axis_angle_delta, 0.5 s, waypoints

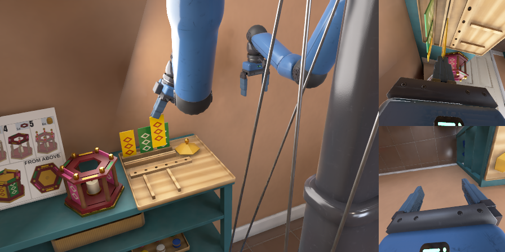R 554 -264 1018, 0 0 -100, 0 100 0, 94. L 561 166 1007, 8 49 -87, -100 5 -6, 2. Base. Camera -410 458 1450, 82 -36 -44, -42 -91 -5

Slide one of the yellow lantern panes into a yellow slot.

right position: 0.0 0.1 0.0; rotation: -0.92 -0.38 -0.01 0.1
left position: -2.0 17.2 8.1; rotation: 0.23 0.97 -0.07 2.1; gripper: 0.0
base: 0.0 0.0 0.0
